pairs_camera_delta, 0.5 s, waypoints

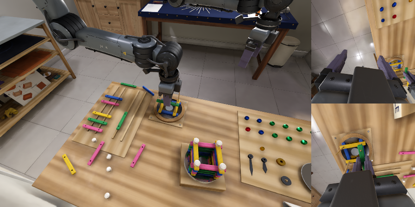R 50 -9 597, 4 65 76, -31 73 -61, 13. L 375 -182 580, 3 65 76, -71 55 -44, 94. Base. Camera 556, -3 -65 -76

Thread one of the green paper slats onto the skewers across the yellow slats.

R: position x=+2 y=+32 z=+38 rotation rx=+0.0 ry=+0.1 rz=-0.1 grip=-3 | L: position x=+0 y=+0 z=+0 | base forward=+0 left=+0 turn_left=+0.0
